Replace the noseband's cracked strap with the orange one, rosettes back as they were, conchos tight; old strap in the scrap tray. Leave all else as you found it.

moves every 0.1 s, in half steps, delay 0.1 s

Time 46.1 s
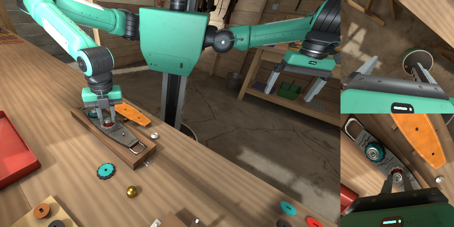C537 R452592355499600500590501544028e386510415 L599554358500600500404500527110e661508428

R502500504501376497500e495520498
R500500504501374497500
R502500504501374497500
R502500504502376499500e497520497
R502498504502376499500
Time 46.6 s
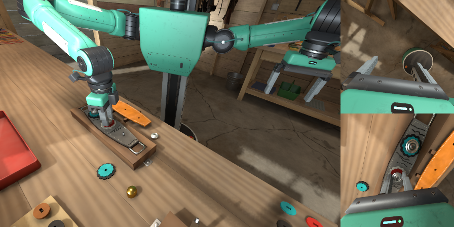C537 R452592355499600499498501600028e384515415 L600554358500600500404500527110e661508428

R502498504502376499500
R502498504501376497500e497516499
R502498504501376497500
R502498504499376498500
R502498504499376498500e497514499
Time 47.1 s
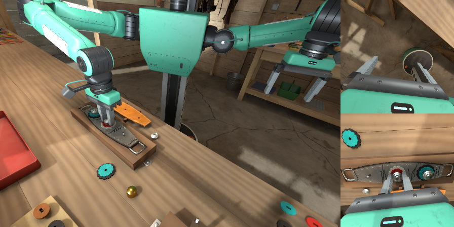C537 R452592355500600500409500542028e383519415 L599555358500600500404500527110e661509428

R502498504501376497500
R502498504501384497510
R502498504499424498507
R502498504499470498500
hold
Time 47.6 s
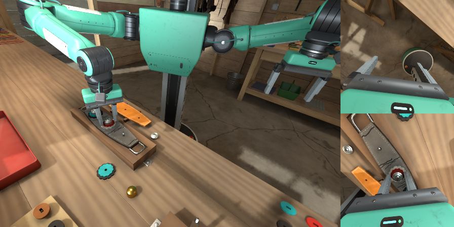C537 R452592356500600500416500446035e382522415 L600554358500600500404500527110e661508428

hold
hold
R498498501500550500500e504490498
R499498503500600500500
R499498503500620500500
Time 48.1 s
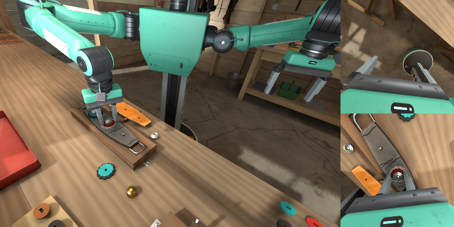C537 R452592355500600500410500457035e382521415 L600554358500600500404500527110e661508428

R497500503501622502500e505490498
R498498501501622502500
R499498503500624500500e507486497
R499498503500622500500
R497498503500622500500
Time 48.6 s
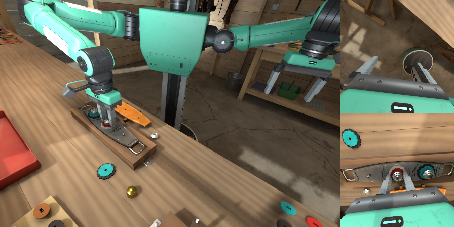C537 R452592355500600500429500571035e384517415 L600554358500600500404500527110e661508428

R499500503498624501500e504486500
R499498503498622501500
R499496503500622500500e508482499
R499498503500622500500
R498498501500622500500
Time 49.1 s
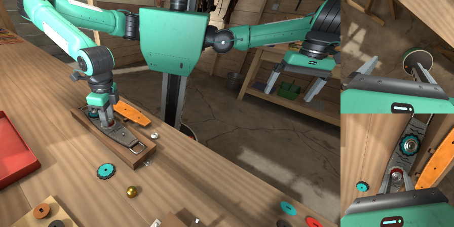C537 R452592356500600500522500597035e385514415 L600554358500600500404500527110e661508428

R499500503500622500500e510482498
R499500503500624500500
R499498503498624501500
R497498503501622502500
R497498503500622500500e515478495
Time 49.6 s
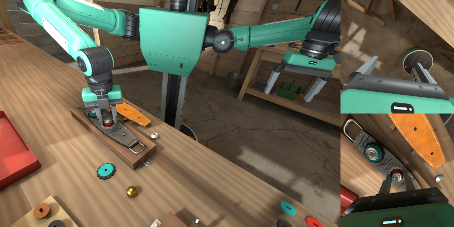C537 R452592355500600500598500522035e387509415 L600554358500600500404500527110e661508428

R498498501500622500500
R499498503500622500500
R499498503501622502500
R499498503501624502500e521472497
R499498503498622501500
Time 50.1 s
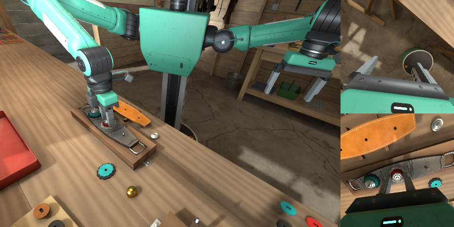C537 R452592356500600501553501415035e391501415 L600554358500600500404500527110e661508428

R499498503498622501500
R499498503500622500500
R499498503500614500465e526472495
R499498503500574500500
R500498504
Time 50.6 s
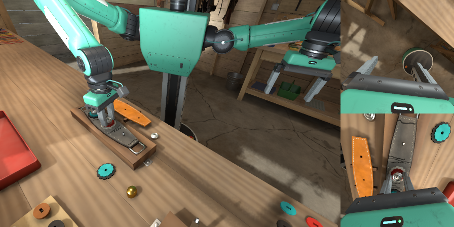C537 R452592355500600500458500409028e395495415 L600554358500600500404500527110e661508428

hold
hold
R500498504500500500500
hold
hold
R500498504500448500500
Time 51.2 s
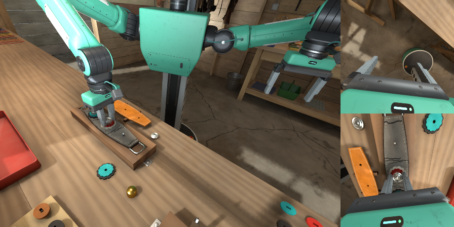C537 R452592355500600500447500415027e396494415 L600554358500600500404500527110e661508428

R500498504500398500500
R500498504502378499500
R500498504502376499500
R500498504501376497500e484530498
R500498504501374497500
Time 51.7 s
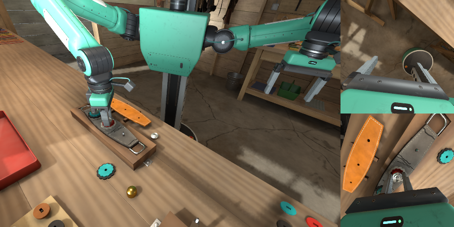C537 R452592355500600500534500406027e391501415 L600554358500600500404500527110e661508428

R500498504500374500500
R500498504500376500500
R500498504501376497500
R500498504501374497500e490524498
R500498504499376498500
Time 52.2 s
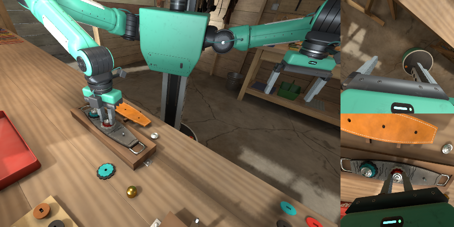C537 R452592355500600500600500490027e387508415 L600554358500600500404500527110e661508428

R500498504499376498500
R500498504500374500500
R502498504502374499500e493522499
R502498504502376499500
R502498504501376497500
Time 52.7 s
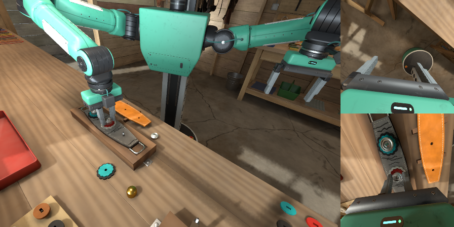C537 R452592355499600500561501579028e385512415 L599554358500600500404500527110e661508428

R502498504501376497500e497518497
R500498504501376497500
R502498504502376499500
R502498504502376499500e496516500
R502498504499376498500
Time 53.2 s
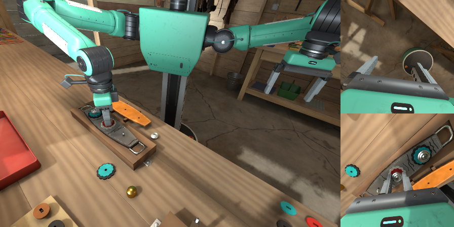C537 R452592355499600500455500589028e384517415 L600554358500600500404500527110e661508428

R502498504499376498500
R502498504499376498500
R502498504501376497500e499512498
R502498504501376497500
R502498504499384498510
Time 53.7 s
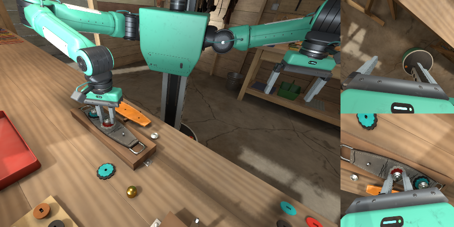C537 R452592355500600500400500498027e383520415 L599554358500600500404500527110e661509428

R502498504499426498508
R499498503500472500500
hold
hold
hold
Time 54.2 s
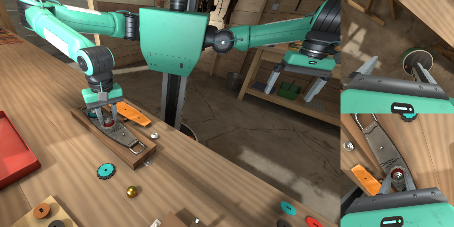C537 R452592355500600500416500446035e383522415 L600554358500600500404500527110e661508428

R499498503500550500500
R499498503500600500500e504490498
R499498503500620500500
R499498503500622500500e505488498
R499500503500622500500
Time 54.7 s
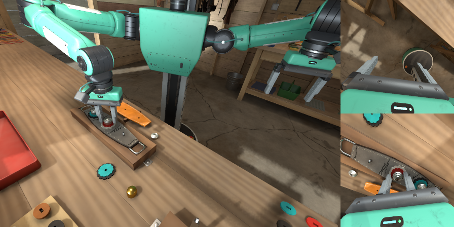C537 R452592356500600500401500511035e383520415 L600554358500600500404500527110e661508428

R498498501500622500500e504484500
R499498503500624500500
R499498503498624501500
R497498503498622501500
R497498503500622500500e504484500
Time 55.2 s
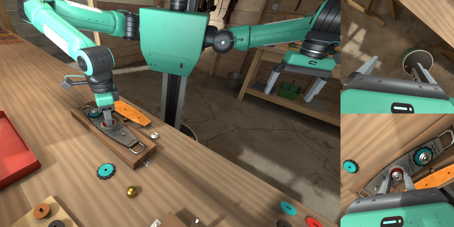C537 R452592356500600500478500598035e384516415 L600554358500600500404500527110e661508428

R499498503500622500500
R499498503500622500500
R498498501500622500500e508482499
R498498501500622500500
R499498503500622500500
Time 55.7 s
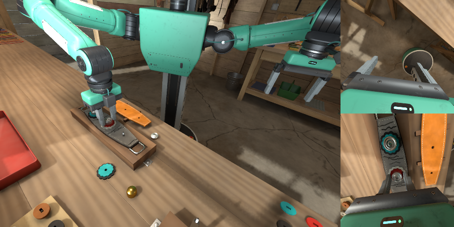C537 R452592355500600500571500571035e385512415 L600554358500600500404500527110e661508428

R499498503500624500500
R499498503501624502500e514478496
R499500503501622502500
R499498503498622501500
R499498503500622500500e513474501
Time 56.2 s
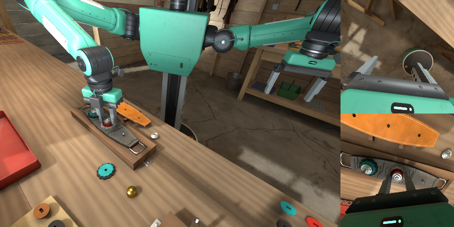C537 R452592355500600500594500467035e388507415 L600555358500600500404500527110e661508428

R499498503500624500500
R499498503501624502500
R499498503501622502500
R499498503500622500500
R496498502498622501500e522470499
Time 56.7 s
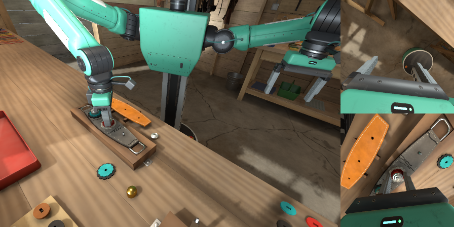C537 R452592356500600501511501401035e391500415 L600554358500600500404500527110e661508428

R497498503500614500465
R499498503500572500500
R500500504500528500500
hold
hold
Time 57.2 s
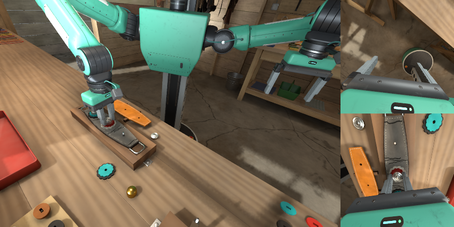C537 R452592355500600500447500415027e395494415 L600554358500600500404500527110e661508428

hold
R500500504500448500500
R500500504500398500500
R500500504500378500500
R502500504502376499500e485532496
R502498504501374497500
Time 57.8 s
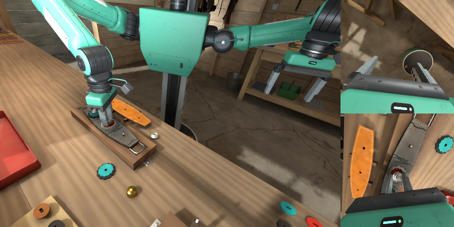C537 R452592355500600500501500400027e392499415 L600554358500600500404500527110e661508428

R502498504501374497500
R500498504499374498500
R500498504499374498500e488524499
R500498504499376498500
R500498504499376498500
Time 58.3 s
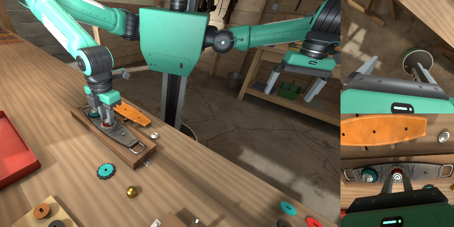C537 R452592355500600500591500458027e388506415 L600554358500600500404500527110e661508428

R502498504499374498500
R502498504502374499500e494524496
R502498504502374499500
R502498504501374497500
R500498504501376497500e493522499
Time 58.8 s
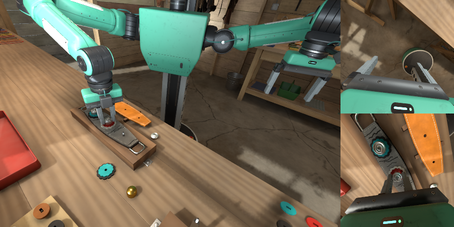C537 R452592355499600500570501572027e385513415 L599554358500600500404500527110e661508428

R500498504501376497500
R500498504501374497500
R502498504501374497500e494518501
R502498504501374497500
R502498504500374500500
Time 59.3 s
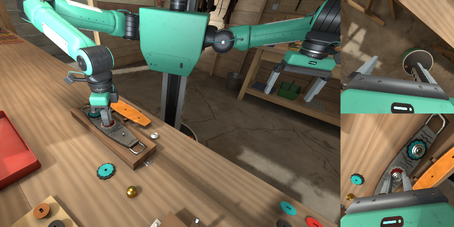C537 R452592355500600500477500597027e384516415 L599554358500600500404500527110e661508428

R502498504500374500500e496516500
R502498504501374497500
R502498504501376497500
R502498504499374498500e497514499
R502498504499374498500
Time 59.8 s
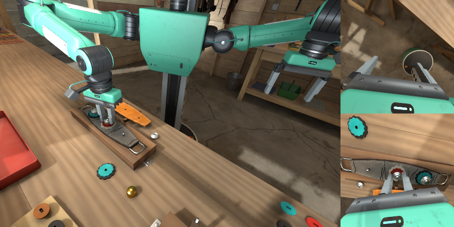C537 R452592355500600500401500510027e383520415 L599554358500600500404500527110e661508428

R502498504500384500510
R502498504500424500508
R502498504501468497500
hold
R496500502
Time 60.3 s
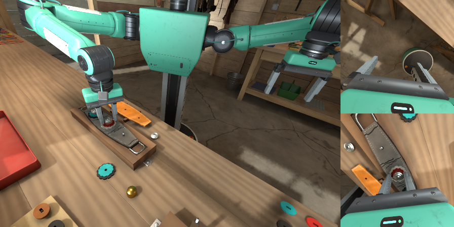C537 R452592356500600500416500446035e382522415 L600554358500600500404500527110e661508428

hold
hold
hold
R499498503500550500500e505488498
R499498503500600500500
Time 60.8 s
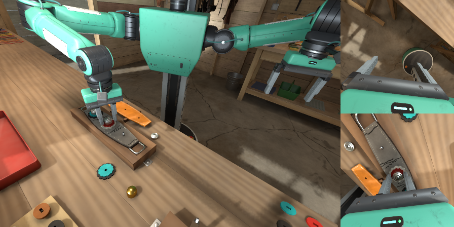C537 R452592356500600500410501457035e382522415 L600554358500600500404500527110e661508428

R499498503498620501500
R499500503501622502500
R499498503500624500500e507486497
R499498503500624500500
R499496503500622500500
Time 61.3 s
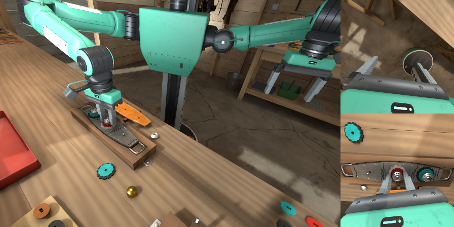C537 R452592355500600500415500553035e383519415 L600554358500600500404500527110e661508428

R499498503500622500500
R498498501500622500500e507488497
R496500502500622500500
R497498503500622500500e508482499
R500498504500624500500
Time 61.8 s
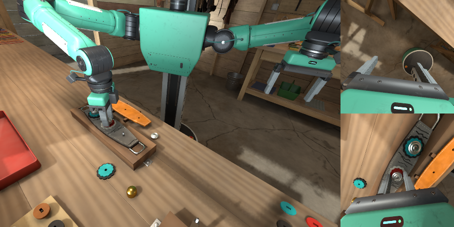C537 R452592356500600500522500598035e384514415 L600555358500600500404500527110e661508428

R499498503501624502500
R499498503501622502500
R499498503498622501500e510480498
R499498503498614501465
R499498503500572500500
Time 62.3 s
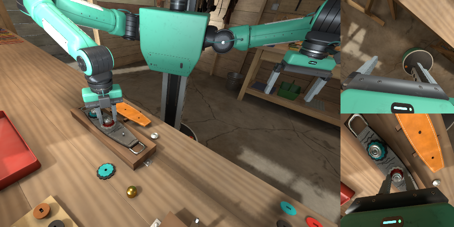C537 R452592355500600500597500524028e386509415 L600554358500600500404500527110e661508428

R502500504500528500500
hold
hold
hold
R502498504502448499500
R502498504502398499500e497516497
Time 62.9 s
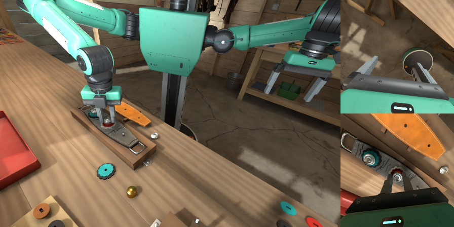C537 R452592355499600500599501511028e387509415 L599554358500600500404500527110e661508428

R502498504499376498500
R502498504499374498500
R502498504501374497500e495522498
R502498504501374497500
R502498504501374497500
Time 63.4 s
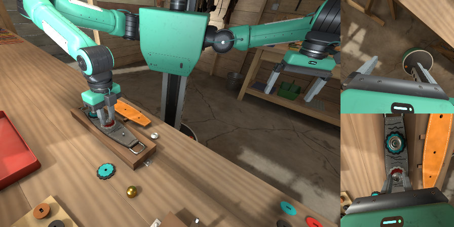C537 R452592355499600500532501595028e384514415 L599554358500600500404500527110e661509428

R502498504501376497500e497518497
R502498504501376497500
R502498504502374499500
R502498504500374500500
R502498504499374498500e499514498
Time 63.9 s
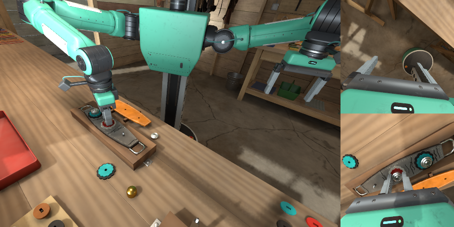C537 R452592355500600500437500578028e383518415 L600554358500600500404500527110e661508428

R502498505501374497500
R502496504502374499500
R502494504500374500500e497512499
R502494504500384500500
R502494504499426498500
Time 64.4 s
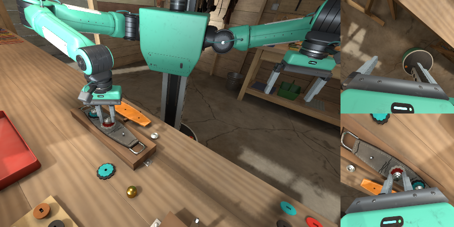C537 R452591355500600500403500476027e383521415 L600554358500600500404500527110e661508428

R500496504499470498500
R500498504
hold
R500498504502500499500
hold
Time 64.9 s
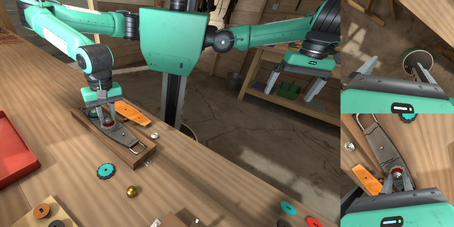C537 R452591355500600499416500446027e382522415 L600554358500600500404500527110e661508428

hold
hold
R500488504
R500480500500504500500
R498476486500520500500
R496480467500540500500
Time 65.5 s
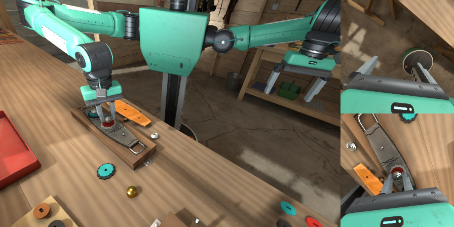C537 R452589355500600500415500447027e382521415 L600554358500600500404500527110e661508428

R494486437500564500500e533490475
R493494414500584500500e547492464
R492514401498594501500
R493538405498596501500
R494560431498596501500
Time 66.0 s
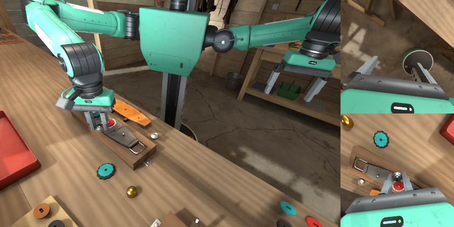C537 R451587337500600501400500505027e392520408 L600555358500600500404500527110e661508428

R494570461498592501500
R496560486498576501500
R499544498498556501500
R498526501498530501500
R499516503500510500500
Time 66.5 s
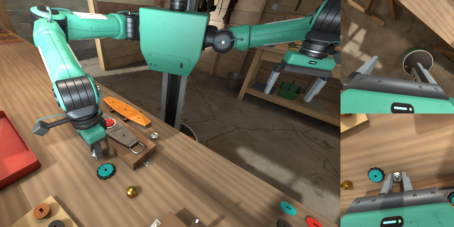C537 R450602327500600500430500571027e399528402 L599554358500600500404500527110e661508428

R499508503
R499506503
hold
hold
hold
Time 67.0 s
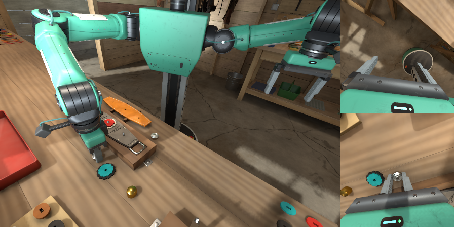C537 R450605327500600500433500574027e399529402 L600554358500600500404500527110e661508428

R499502503500500500513
hold
hold
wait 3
R499494503
R499488503
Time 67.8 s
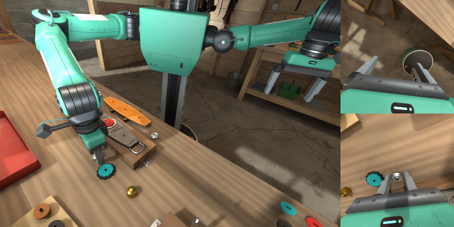C537 R450605327500600500433500574040e399529402 L600554358500600500404500527110e661508428

R499482503
R497476503500502500523
R498464505500518500500
R498452510500540500500e500466504
R500436530500566500500
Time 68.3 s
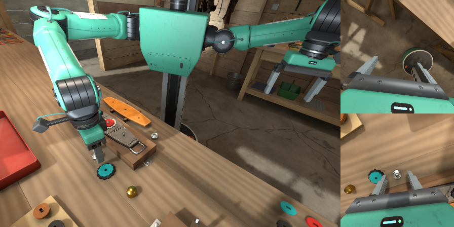C537 R450600327500600500437500578063e399527402 L600554358500600500404500527110e661508428

R503428556500586500500
R506446583500594500500
R504472599500596500500
R505492596500596500500e464464538
R504500579502592499500e475472528
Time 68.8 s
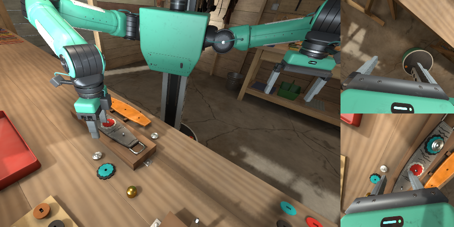C537 R451587343500600499506501600063e390514411 L600554358500600500404500527110e661508428

R503506556502576499500e486482517
R502506534500556500500
R501504517500532500500
R499500507
hold
